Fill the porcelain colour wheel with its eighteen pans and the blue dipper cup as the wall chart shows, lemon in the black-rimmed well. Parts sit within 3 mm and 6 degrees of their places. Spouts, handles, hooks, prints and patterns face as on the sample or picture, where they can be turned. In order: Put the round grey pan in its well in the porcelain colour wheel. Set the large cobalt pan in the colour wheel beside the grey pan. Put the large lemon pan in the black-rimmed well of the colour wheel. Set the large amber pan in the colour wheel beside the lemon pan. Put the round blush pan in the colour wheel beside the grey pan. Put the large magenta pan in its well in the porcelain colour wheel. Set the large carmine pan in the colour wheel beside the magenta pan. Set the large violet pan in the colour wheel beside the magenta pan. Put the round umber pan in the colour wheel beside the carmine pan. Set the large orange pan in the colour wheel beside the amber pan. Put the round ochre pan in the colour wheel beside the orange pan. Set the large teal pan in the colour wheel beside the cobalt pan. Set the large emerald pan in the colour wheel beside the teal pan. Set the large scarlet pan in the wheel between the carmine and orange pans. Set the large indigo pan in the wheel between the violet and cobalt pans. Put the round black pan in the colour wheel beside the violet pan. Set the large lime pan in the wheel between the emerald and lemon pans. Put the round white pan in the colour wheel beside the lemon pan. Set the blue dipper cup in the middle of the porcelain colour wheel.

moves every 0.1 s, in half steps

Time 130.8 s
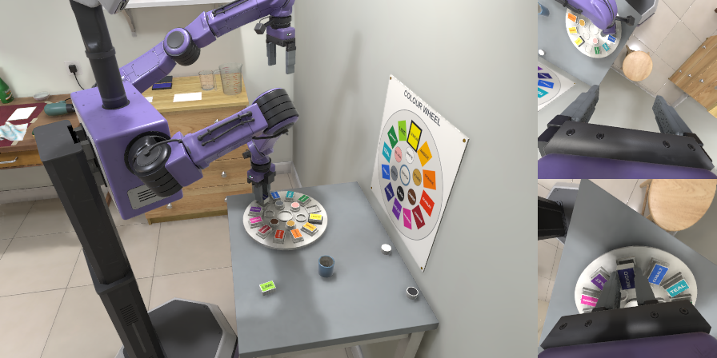C536 R491708502500600500567500574027e503595442 L509605545500600500445500584094e433583537

R500504500
R500510500
R500518502
R498524502e496512519
R498524502e496510517
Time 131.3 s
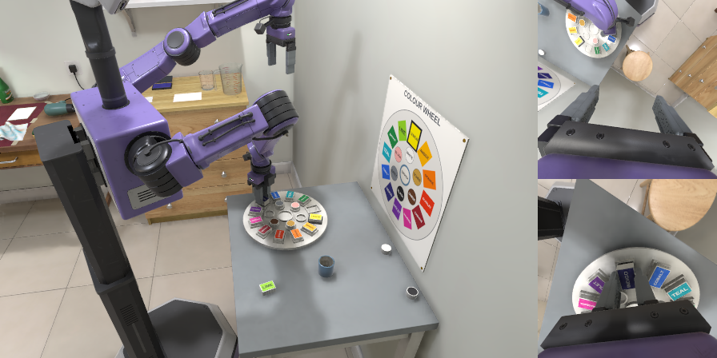C536 R491711502500600500567500574027e503597443 L509605545500600500445500584094e433583537

R498520500e497508513
R500514500500500498511e500510508
Re501506504
hold
hold
R500490498
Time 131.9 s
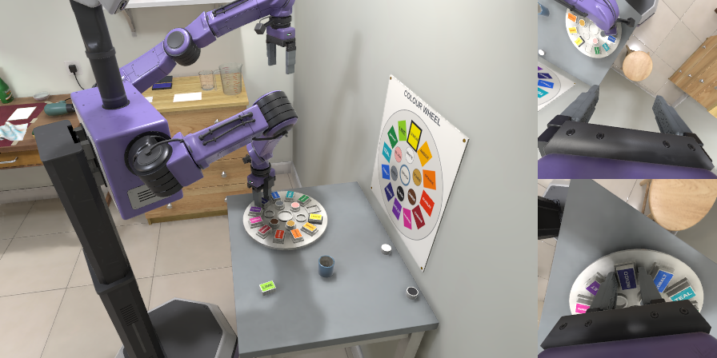C536 R491713502501600500567500574038e503598445 L509605545500600500445500584094e433583537

R502474498
R519462483500498500500
R544460459498494498500
R571468433497490497508
R591482412495488495500
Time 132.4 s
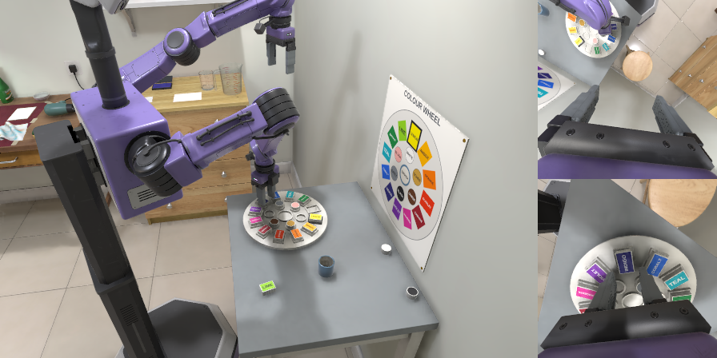C536 R496707497501600499565500576046e504593438 L509605546500600500445500584094e433583537

R601492403495486495500e511480420
R606498398494486493500
R606498398494486493500
R606498398494486493500
R606500398494486493500
